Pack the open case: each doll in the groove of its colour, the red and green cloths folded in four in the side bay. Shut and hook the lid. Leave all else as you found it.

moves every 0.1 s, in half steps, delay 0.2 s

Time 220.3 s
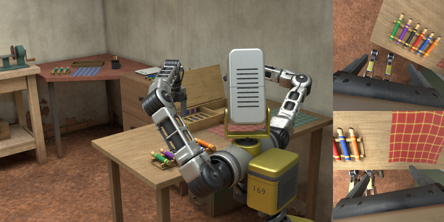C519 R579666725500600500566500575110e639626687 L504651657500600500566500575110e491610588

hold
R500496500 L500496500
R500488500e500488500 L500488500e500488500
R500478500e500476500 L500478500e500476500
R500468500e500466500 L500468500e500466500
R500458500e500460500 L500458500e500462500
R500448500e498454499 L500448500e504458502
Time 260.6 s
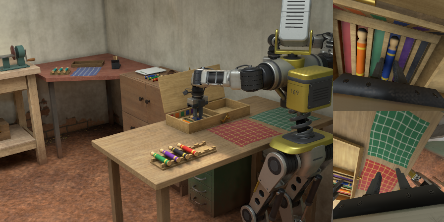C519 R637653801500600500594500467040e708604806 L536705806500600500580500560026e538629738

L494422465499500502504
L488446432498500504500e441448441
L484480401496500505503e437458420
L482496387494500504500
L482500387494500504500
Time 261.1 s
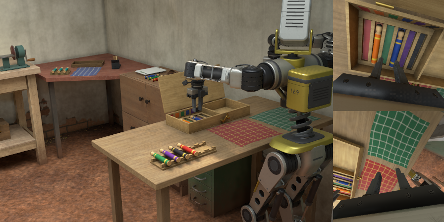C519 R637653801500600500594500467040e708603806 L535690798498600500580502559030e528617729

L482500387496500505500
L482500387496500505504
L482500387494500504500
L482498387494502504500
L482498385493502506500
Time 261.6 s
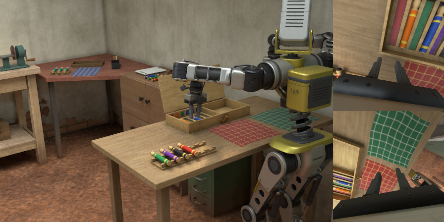C519 R637653801500600500594500467040e708603806 L530689765493600496580508559037e515612704

L482500387495500507500
L482500387496500505500
L483498388496500505500
L483498388493500506500
L483500390493500506500
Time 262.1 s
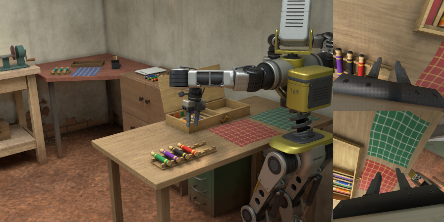C519 R637653801500600500594500467040e708603806 L525688734488599492580514558037e511612675

L481500394496502505500
L484500401496502505500
L490510432
L494520465
L497516486
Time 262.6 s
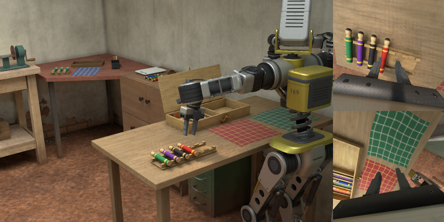C519 R637653801500600500594500467040e708603806 L520688706483598489580520557037e521619644

hold
L500500500
hold
hold
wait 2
L497516497
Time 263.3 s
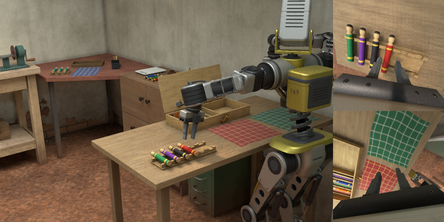C519 R637653801500600500594500467040e708603806 L520691703483598488580520557037e523619640

L493532495
L492540494
L492544492
L492540492
L493532495
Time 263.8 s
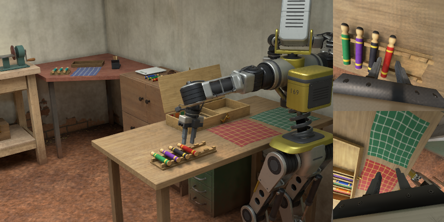C519 R637653801500600500594500467040e708603806 L518698702483598488580520557037e523619641

L496518498
hold
L500500500
L500500500500500500482
hold
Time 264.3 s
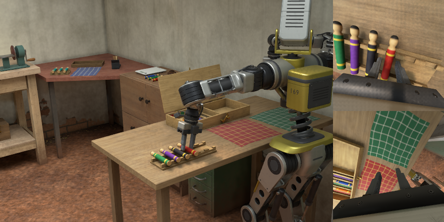C519 R637653801500600500594500467040e708603806 L517704701483598488580520557037e522619642

hold
hold
L500500500500500500490
L500500500500500500490
L500502500500500500490
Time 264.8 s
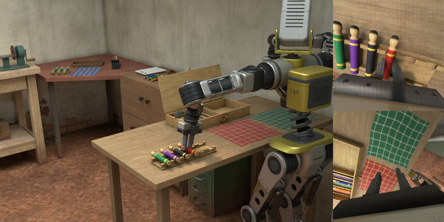C519 R637653801500600500594500467040e708603806 L517704701483598488580520557020e522619642

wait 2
L500476500
L499450502
L499428517
L498424539501500498500
L497448571502500496500
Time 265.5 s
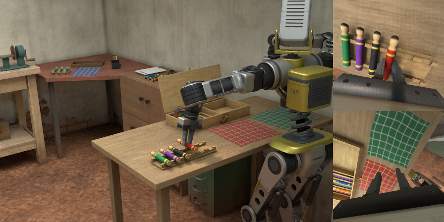C519 R637653801500600500594500467040e708603806 L517697701483598488580520557020e523619640

L495480601504498495500
L496498614505498493500
L496502614505500493500
L497500612505500493500
L495500611505500493500
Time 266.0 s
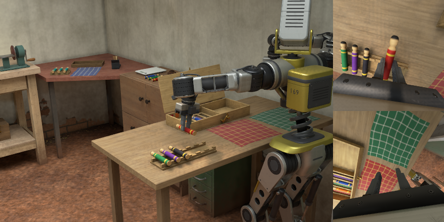C519 R637653801500600500594500467040e708603806 L516688725488599491580515558020e515616658

L494500613507500494500e494490604
L497500612506498496500
L497498612506498496500
L495500611505500493500
L494500613505500493500
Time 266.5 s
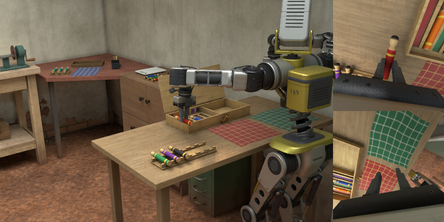C519 R637653801500600500594500467040e708604806 L515688756493600495580508559020e511614687

L495502611507500494500
L495504601506500496500
L496506583503500497500
L497512551503500499500
L498516519
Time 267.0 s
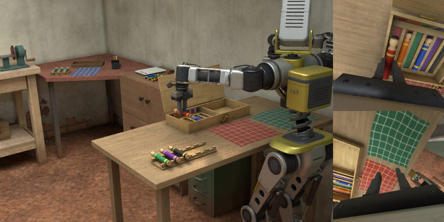C519 R637653801500600500594500467040e708604806 L514688785499600499580501560020e518617713

L497512503
hold
hold
hold
hold
hold
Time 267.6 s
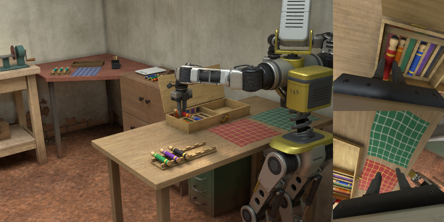C519 R637653801500600500594500467040e708604806 L514691790500600500580500560020e522620720

hold
L499500497
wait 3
L500522500
L500544500
L498558499501498498500
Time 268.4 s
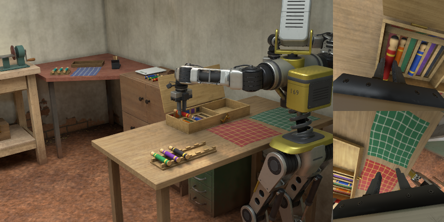C519 R637653801500600500594500467040e708604806 L514691789500600500580500560020e522620720

L498558499
L500546500
L500528500501500503510
L500512500499500502506
L500504500500500500500
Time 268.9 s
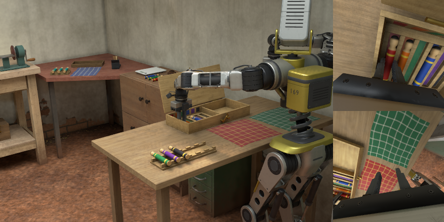C519 R637653801500600500594500467040e708604806 L514705789500600500580500560020e524627721

hold
hold
hold
hold
hold
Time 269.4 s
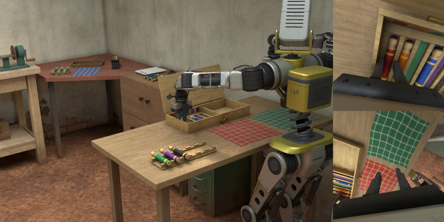C519 R637653801500600500594500467040e708604806 L514706789500600500580500560026e524628722

L501476498
L499450497500498500503
L499426488500488500500
L499422471499476497505e475452467
L498448449497456497500
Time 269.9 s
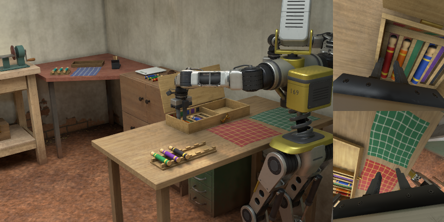C519 R637653801500600500594500467040e708604806 L514699789500600500579500562029e522625720

L497480431497438497503
L498498425497432497500
L498500425497432497500
L498500425498432495500
L497500427500430496500
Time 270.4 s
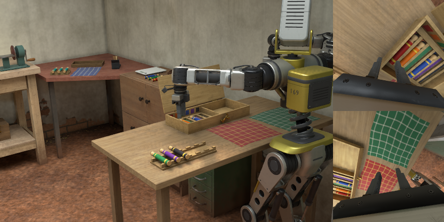C519 R637653801500600500594500467040e708604806 L513689775502600499546500589037e515617705

L497500427500430496500
L498500425500432496500
L498500425500432496500e498496420
L497498427500432496500e502496420
L497498427500432496500e507500418
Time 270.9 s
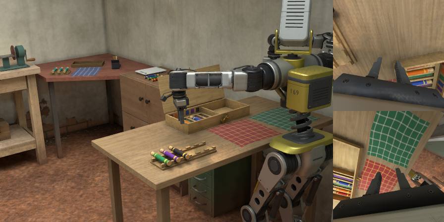C519 R637653801500600500594500467040e708604806 L513689752506600503476499597037e511616683

L497500427502430496500e513504416
L496498429502430496500
L496498429502432496500
L494500428503432497500
L495500426503432499500
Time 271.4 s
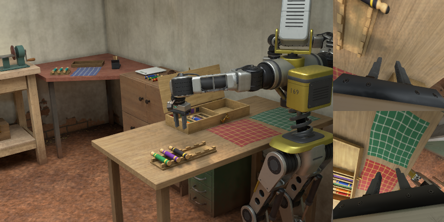C519 R637653801500600500594500467040e708603806 L512689732506599508422500562037e514616660

L495498426503432499500
L494498428503432499500e551510424
L494500428503432499500e553510425
L495500426504432500500e559508430
L493498425504432500500e563508436
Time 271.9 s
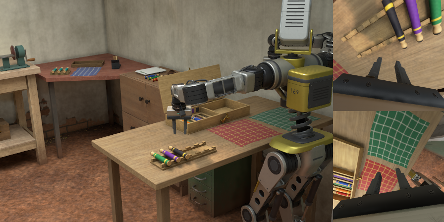C519 R637653801500600500594500467040e708603806 L510688712500599514400500502037e525618638

L494500430502434501500e558508447
L495508441502446501500
L497516457502462501500
L499514478500480500500
L499510493
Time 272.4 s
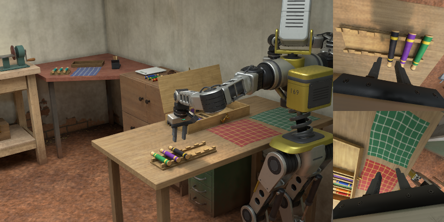C519 R637653801500600500594500467040e708603806 L509689695491599515414500450037e540620622

hold
L500502500500500500500
L500500500
hold
hold
L498514499
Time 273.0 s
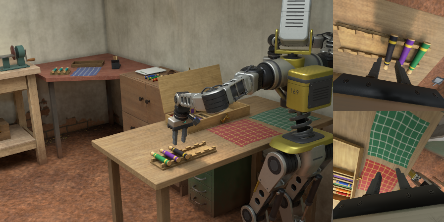C519 R637653801500600500594500467040e708603806 L508691692490599514419500442037e542620620

L496530498
L496540500
L497544503500502500500
L497540503e487506510
L497532503
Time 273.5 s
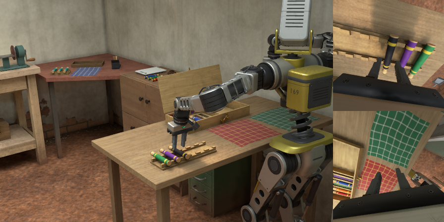C519 R637653801500600500594500467040e708603806 L508698692490599514418500442037e540619622

L499518502
hold
hold
L500498500500500500482
L500500500
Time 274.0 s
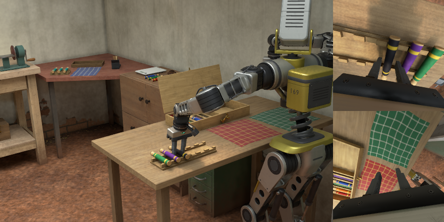C519 R637653801500600500594500467040e708603806 L507704693490599514418500443037e538620624

hold
hold
L500500500500500500490
L500500500500500500490
L500500500500500500490
hold
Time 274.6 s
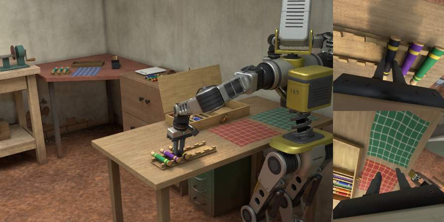C519 R637653801500600500594500467040e708603806 L507704693490599514418500443020e538620624

hold
L500476500
L501450503
L505430518
L513424536
L523448567e462502532
L531480594500498500500e433502563
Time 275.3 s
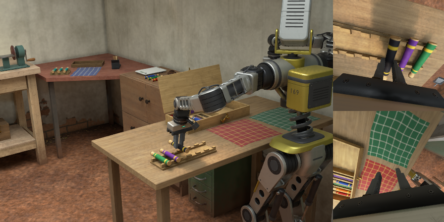C519 R637653801500600500594500467040e708603806 L508694694490598514418500443020e540620622

L537498606
L537500606
L539500605
L537500606
L537500606
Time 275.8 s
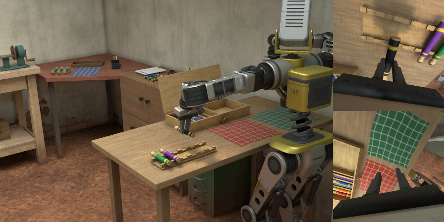C519 R637653801500600500594500467040e708603806 L516687718490599514419500442020e523618640

L537500606
L537500606e477486623
L537500606500498500500e487486621
L537498606e498492619
L538498604e509500615
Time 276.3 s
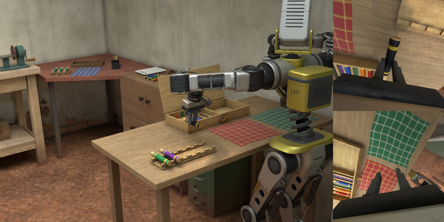C519 R637653801500600500594500467040e708603806 L526688747490599514419500442020e511615673

L538498604e517500610
L538502604e526502605
L537500606e536504603
L537500606e544506600
L537498606502498501500
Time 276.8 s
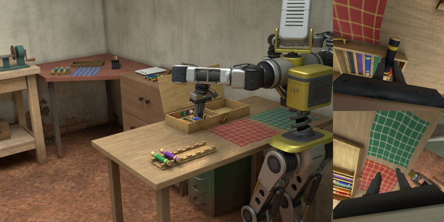C519 R637653801500600500594500467040e708603806 L536687773490599513419499441020e515615705

L538498604
L536500603
L533502600
L528510580
L519516556
